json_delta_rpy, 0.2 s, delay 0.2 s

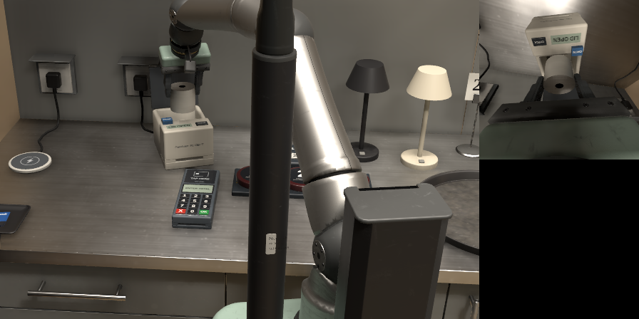R 714 232 175, 35 5 -93, -16 99 0, 59. Base. Camera -839 284 790, 88 -11 -46, -12 -99 1

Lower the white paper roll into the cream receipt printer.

{"arm": {"position": {"x": 15.7, "y": 3.0, "z": -3.4}, "grip": 0.45}}
